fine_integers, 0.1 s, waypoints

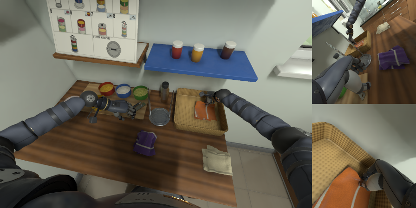R 693 -263 36, 0 0 -100, 100 -3 0, 0, tips 15 36 126, 22 49 125, 3 50 127, -12 47 122, -28 49 109. L 458 218 113, 6 -17 -98, -29 94 -18, 40, tips 15 -20 125, 21 -75 125, 4 -75 125, -13 -75 122, -28 -77 109. Base. Head 8 52. Camera 124 10 698, 61 9 -79, 14 -99 0
69272,-26253,3569,22498,21869,-17,0,1549,3555,12598,2216,4948,12535,281,4994,12671,-1209,4739,12204,-2757,4856,10894,45770,21829,11295,-4626,30642,-2745,4004,1455,-1963,12456,2137,-7456,12524,423,-7479,12493,-1276,-7504,12179,-2797,-7700,10886,0,0,0,1403,9079

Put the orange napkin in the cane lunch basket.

70536,-26397,3402,22518,21878,-125,22,1681,5772,11824,2038,4016,12157,412,4266,12301,-1208,4726,12199,-2749,4853,10894,45805,21792,11238,-4626,30644,-2747,3939,1472,-1990,12458,2134,-7462,12522,426,-7485,12489,-1273,-7509,12176,-2790,-7718,10885,1,0,-1,1423,9080
